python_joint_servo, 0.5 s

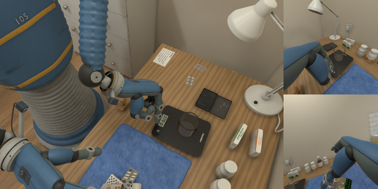R joints 128 21 0 121 -21 68 38, 756 -297 230, 63 53 -57, 77 -51 37, 154, tips 26 -17 196, 37 167 199, 7 168 200, -22 168 194. L joints 113 -12 38 86 82 66 -4, 765 -7 101, 43 -17 -89, -36 -93 0, 0, tips 38 -71 129, 31 -78 199, 10 -70 120, -18 -64 107. Torso joints 249. Camera 923 -336 809, -31 47 -83, 85 53 -2
right.servo_j([2.227, 0.371, -0.004, 2.115, -0.373, 1.189, 0.669])
right.gripper.move(0.154)
right.move_thumb(0.026, -0.017, 0.196)
right.move_index(0.037, 0.167, 0.199)
right.move_middle(0.007, 0.168, 0.200)
right.move_ring(-0.022, 0.168, 0.194)
left.servo_j([1.969, -0.210, 0.656, 1.501, 1.434, 1.144, -0.061])
left.gripper.move(0.000)
left.move_thumb(0.038, -0.071, 0.129)
left.move_index(0.031, -0.078, 0.199)
left.move_middle(0.010, -0.070, 0.120)
left.move_ring(-0.018, -0.064, 0.107)
torso.move(0.249)

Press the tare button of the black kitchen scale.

right.servo_j([2.229, 0.371, -0.004, 2.117, -0.374, 1.190, 0.669])
left.servo_j([1.843, -0.232, 0.625, 1.404, 1.361, 1.139, -0.033])
left.move_thumb(0.037, -0.070, 0.129)
left.move_index(0.031, -0.075, 0.198)
left.move_middle(0.011, -0.070, 0.120)
left.move_ring(-0.019, -0.064, 0.106)
